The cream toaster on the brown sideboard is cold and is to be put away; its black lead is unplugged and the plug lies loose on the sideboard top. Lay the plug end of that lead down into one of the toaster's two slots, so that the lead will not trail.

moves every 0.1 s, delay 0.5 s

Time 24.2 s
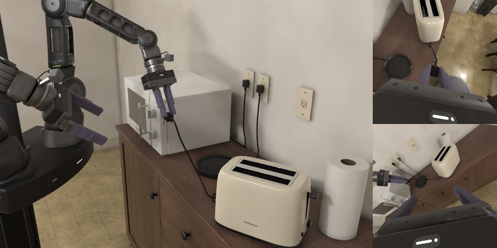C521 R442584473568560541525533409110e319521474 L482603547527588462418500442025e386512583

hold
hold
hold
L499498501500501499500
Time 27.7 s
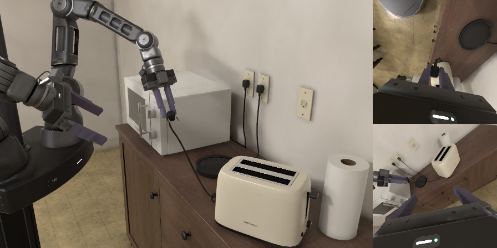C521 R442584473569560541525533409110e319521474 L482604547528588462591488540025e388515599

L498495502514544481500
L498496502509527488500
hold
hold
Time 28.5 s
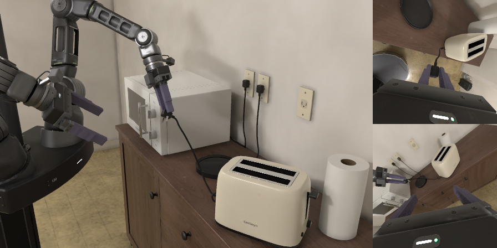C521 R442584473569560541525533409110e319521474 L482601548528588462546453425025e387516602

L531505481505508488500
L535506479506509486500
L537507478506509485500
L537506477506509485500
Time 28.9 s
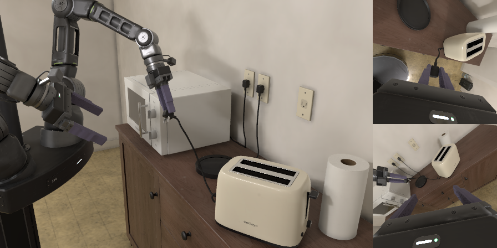C521 R442584473569560541525533409110e319521474 L484602547530588463543453423025e388516602

L537505477505510485500
L537506477505510486500
L536506478506509486500
L536505477506509485500
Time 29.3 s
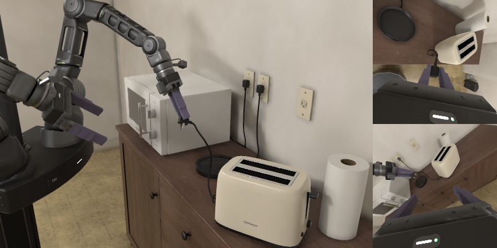C521 R442584473569560541525533409110e319521474 L498605538540585466525454415025e399516599

L535504477505510485500e526510484
L531504479505510485500e521508481
L526504482505509485500e514504474
L518502485504507488500e506500471
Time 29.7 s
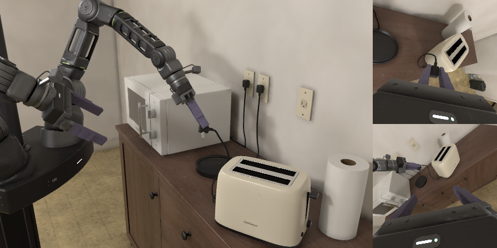C521 R442584473569560541525533409110e319521474 L515608528552578466502459409025e414519595

L510500489503505492500e500498473
L505501493504504494500e502501486
L505501494503504494500e508505501
L509501492503506491500e515511512
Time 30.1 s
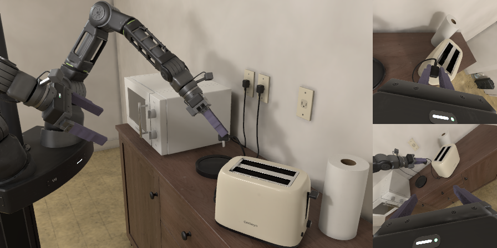C521 R442584473569560541525533409110e319522474 L530611519563569464481469407025e425523588

L514500487504508488500e523518518
L517499483504509486500e526522518
L516499482504509486500e524522514
L512500484504508488500e520520510
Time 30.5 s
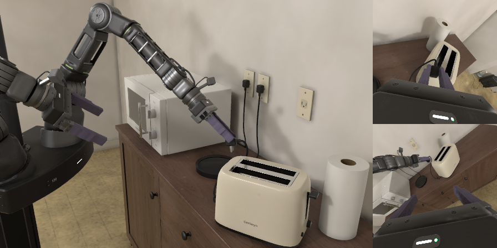C521 R442584472569560541525533409110e319521474 L534613514568564463470478407025e427524578

L508500488503507490500e515516507
L505499493502505493500e509511504
L502501497e505506503
L499501499e503503502
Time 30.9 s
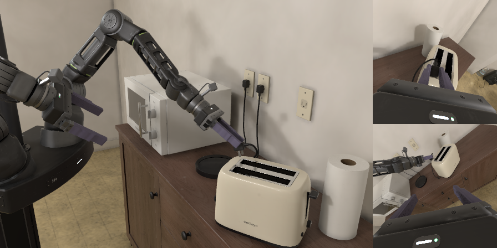C521 R442584473569560541525533409110e319521474 L540614508573554459457490410025e436530583

hold
hold
hold
L499499500
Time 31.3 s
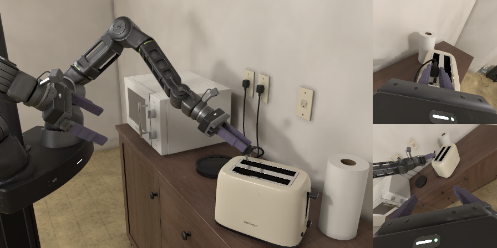C521 R442584473568560541525533409110e319522474 L544615504576547455449500414025e442537586

L500501499500501499500
L501503498
L502503498
L501503498499501500500e505506503
L501503498e505507504
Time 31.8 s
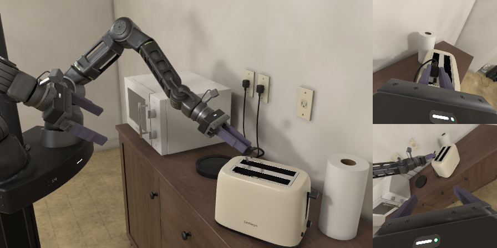C521 R442584473568560541525533409110e319521474 L544615504576547455449500414025e443538586

L501503499e505507503
L501504499e504506502
L500504499e504506502
L500504499e504505501
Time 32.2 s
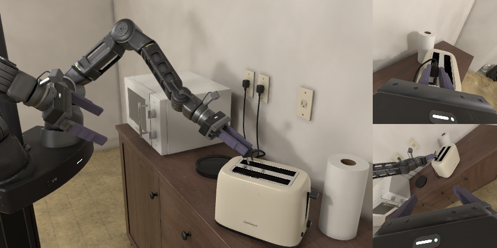C521 R442584473568560541525533409110e319521474 L545617503576547455449500414025e444539586

L501504499e504505500
L500504499e504505500
L500504499e504505501
L500504499501501500500e504506501
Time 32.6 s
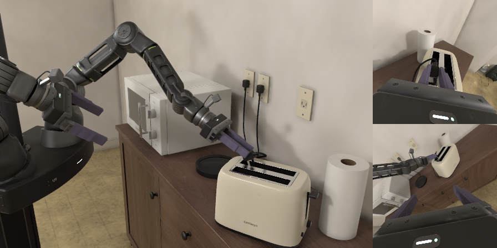C521 R442584473568560541525533409110e319522474 L546619502576547454448499414025e446542587

L501504500
L501504500
hold
L499501500
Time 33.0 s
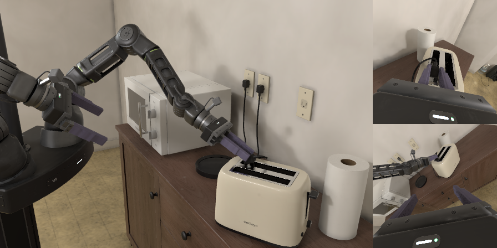C521 R442584473568560541525533409110e319521474 L546621502576547454448499414025e448544587

hold
L499499500
L499498500500500500517
hold
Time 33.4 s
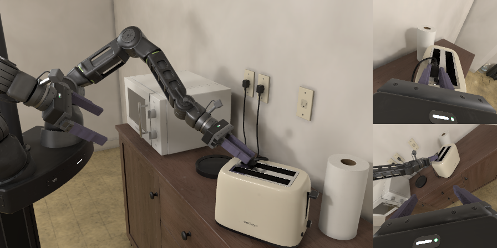C521 R442584473568560541525533409110e319522474 L547624502575547454448500415025e449546587

L499499500
hold
hold
hold
hold
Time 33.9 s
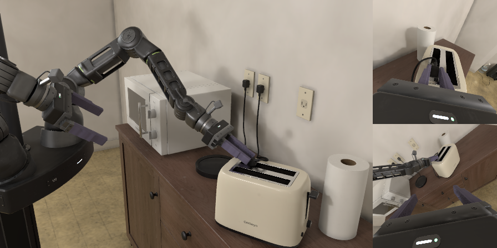C521 R442584473568560541525533409110e319522474 L547624502575547454448500415025e449546587

L499500501503500505500
L499500500506500510500
L498503498507500511500
L499501499505500509500
L500498500503499507500
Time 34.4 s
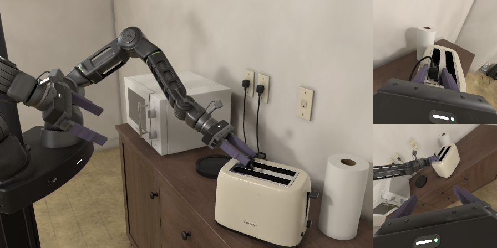C521 R442584473569560541525533409110e319522474 L547624502575547454448500415042e449546587

L500501501503499506500
L501493501504499505500e477501442
L502487500505500507500e478510440
L503486499508500511500e487520450
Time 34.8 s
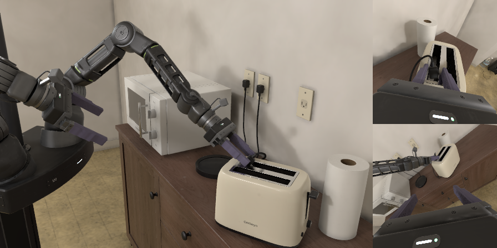C521 R442584473569560541525533409110e319522474 L547625501569559458447500415042e445539575

L501491500510499514500
L500494502510499515500
L500495502509499514500
L500496503508499513500
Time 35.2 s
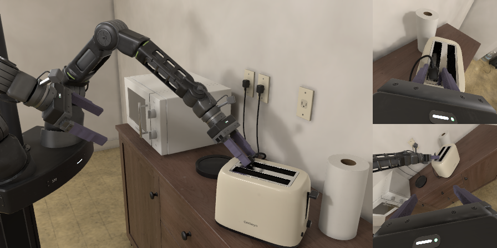C521 R442584473568560541525533409110e319522474 L547624501562568461448499415042e435536550

L499497502505500509500
L498499501502500503500
hold
L499498501
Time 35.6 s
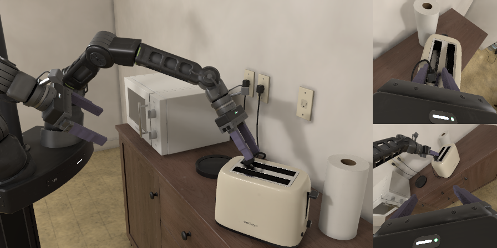C521 R442584472569560541525533409110e319521474 L548619500547583470448499415042e434546535

hold
L499497501
L499495502500501500500
L499494502
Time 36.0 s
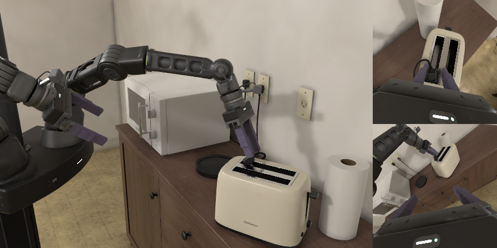C521 R442584472568560541525533409110e319522474 L548619501536591478449500414042e441554535

L499496502
hold
hold
L499499501500500500460
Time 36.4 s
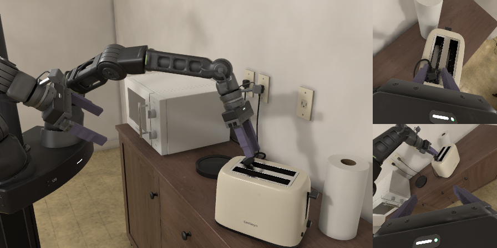C521 R442584472568560541525533409110e319522474 L548618501536590478449500414042e441554535

L499499501500500500460
L499499501500500500460
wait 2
L500499501500500500465
hold
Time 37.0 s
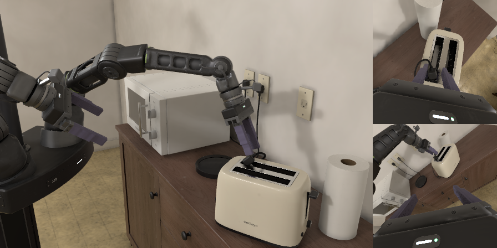C521 R442584472569560541525533409110e319522474 L548616501536591478448500415042e441553536

hold
hold
hold
L499500501
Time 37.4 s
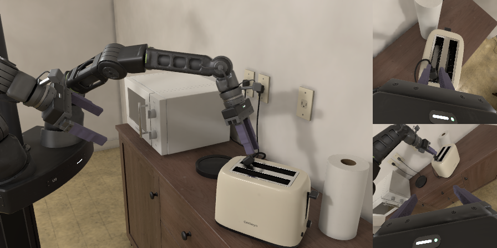C521 R442584472569560541525533409110e319522474 L548616501536591478448500415021e441553536

L499502501
L499504500
L499505500
L499505501
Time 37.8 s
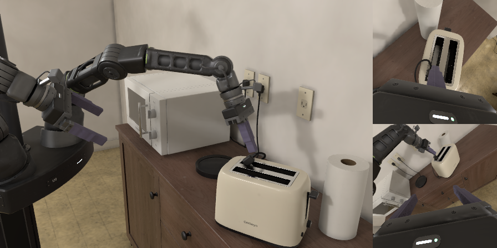C521 R442584472569560541525533409110e319522474 L548616501536591478448500415000e441554536

L499505501
L499506502
L499508502
L500509503
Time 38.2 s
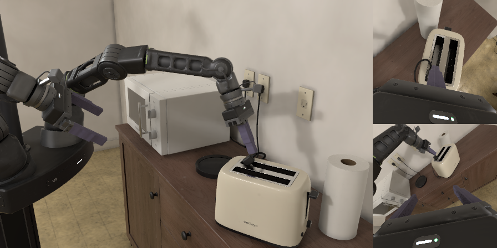C521 R442584472569560541525533409110e319522474 L548618501536591478448500415000e441554535

L501508503
L501507503
L499505501
L498504501
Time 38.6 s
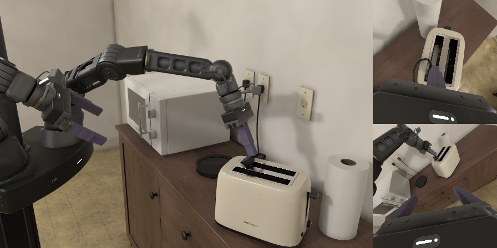C521 R442584472569560541525533409110e319521474 L548619500536590477448500415000e441554535

L499504501
L500505501
L500505501
L499505501
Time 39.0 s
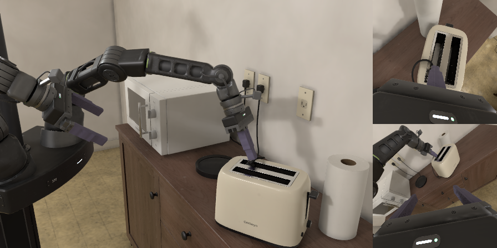C521 R442584472568560541525533409110e319522474 L548623501536591478448500415000e441555535

L499505501
L499505501
L499505501
L500505501
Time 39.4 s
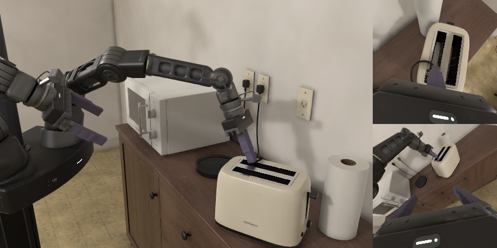C521 R442584472569560541525533409110e319522474 L548626501536591478448500415000e441556534

L499507501
L499509501
L499510502
L500511503
